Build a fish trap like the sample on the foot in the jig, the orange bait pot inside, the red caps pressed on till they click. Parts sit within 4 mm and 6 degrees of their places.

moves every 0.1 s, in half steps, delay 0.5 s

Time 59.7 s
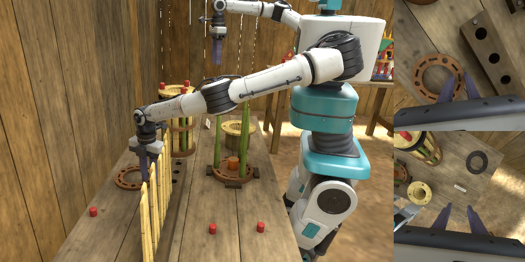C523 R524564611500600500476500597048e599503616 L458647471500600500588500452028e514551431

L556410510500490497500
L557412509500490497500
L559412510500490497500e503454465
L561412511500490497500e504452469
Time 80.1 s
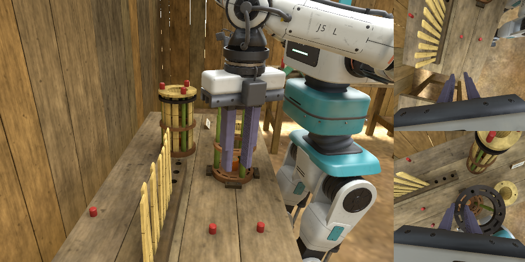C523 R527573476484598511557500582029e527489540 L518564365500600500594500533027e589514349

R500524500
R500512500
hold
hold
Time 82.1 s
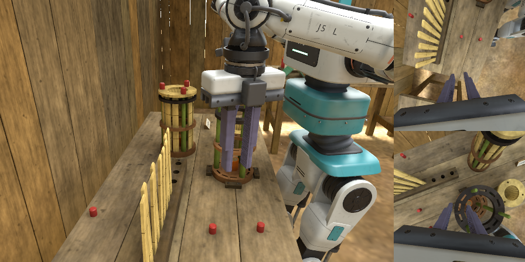C523 R527582476484598511557500582043e525493539 L518564365500600500594500533027e589514349

R536488596501464494500
R529490599502464493500
R518490605502464493500
R505490605501464492500e562536626
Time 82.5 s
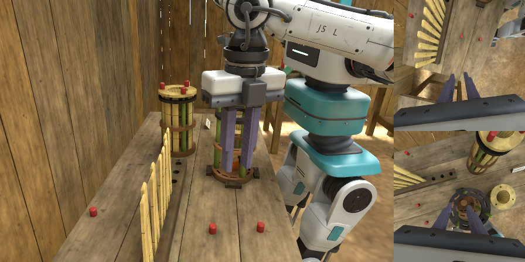C523 R532574487485598509543499590054e528489552 L518564365500600500594500533027e589514349

R495490605502464493500
R485490605502464493500
R477490604502464493500
R474490604502464493500
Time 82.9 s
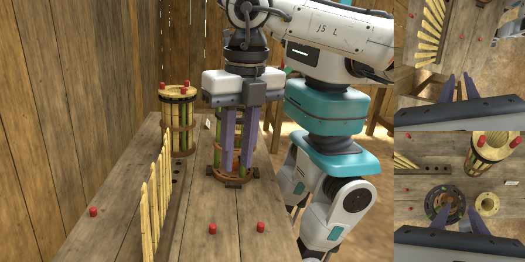C523 R538571511487599504513498599054e535493579 L518564365500600501594500533027e589514349

R474490604502464493500
R473490602504464495500
R473490602504464495500
R472490605504464495500
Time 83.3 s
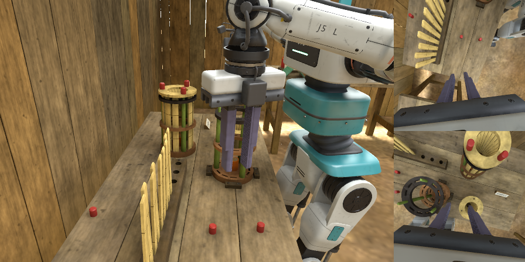C523 R535569530491600501489498599054e553505604 L518564365500600501594500533027e589514349

R472490605502464493500
R474492601502466493500
R477492591504470495500
R481494567503482498500
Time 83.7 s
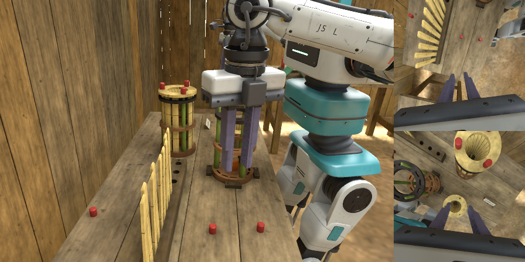C523 R529566552495600500463499593054e571517615 L518564365500600500594500533027e589514349

R487496543503492500500
R494498522
R496500508
hold
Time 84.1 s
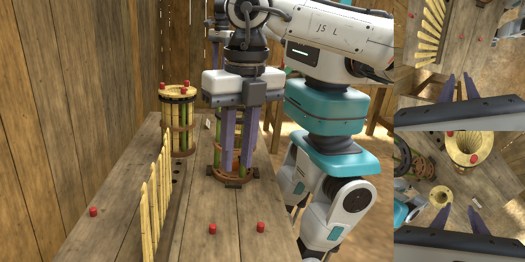C523 R524564575500600499439501579054e580522617 L518564365500600500594500533027e589514349

hold
R500500500 B500500499
B499500489
B498500472
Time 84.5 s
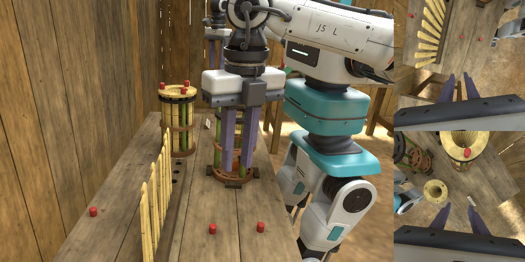C523 R522564579500600500438500578054e581523618 L518564365500600500594500533027e589514349

R501500502 L500500503 B497500455
R502500503 L498498504 B497500445
B496500445
B497500454
B498500470
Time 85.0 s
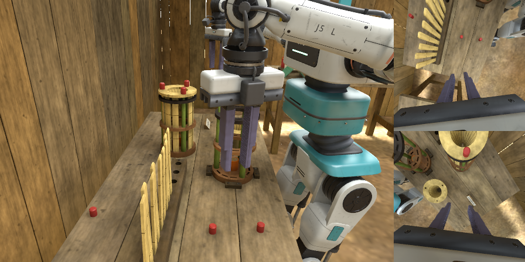C523 R526564582500600501441499580054e587523619 L514564369500600501595500530027e584514350

R499500498 L500502497
R496500498 L500502497
hold
hold
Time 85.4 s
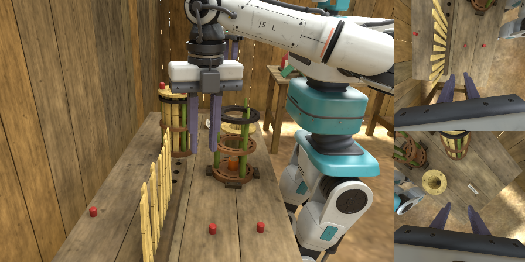C523 R543564595500600500453500588054e610523622 L500564385500600500599500516027e565514357

hold
B499500500
B493500499
B487500498
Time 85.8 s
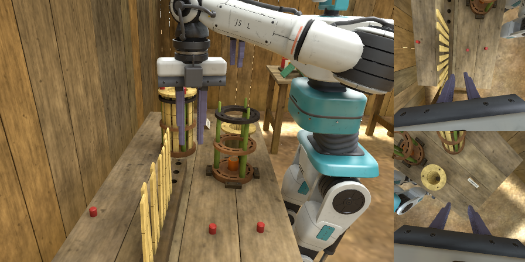C523 R547564597500600500456500590054e613523622 L497564389500600500599500512027e563514358

B488500498
hold
hold
hold
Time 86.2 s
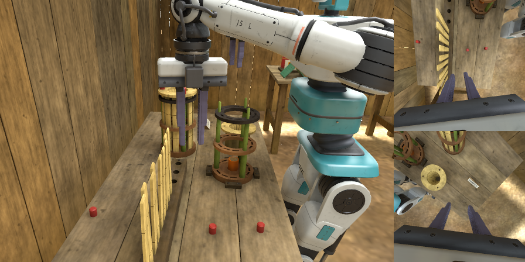C523 R547564597500600500456500590054e614523622 L497564389500600500599500512027e564514358

hold
hold
hold
hold
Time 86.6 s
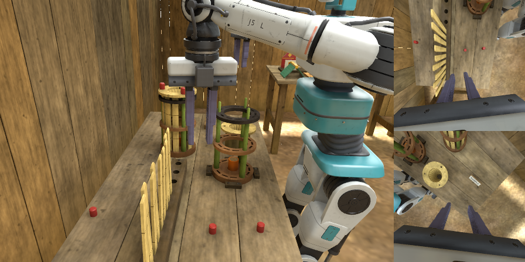C523 R552564597500600500456500590054e617523622 L501564389500600500599500512027e567514358

L496502511500502500500
L491504527
L479508552500506500500
L471512570500510500500
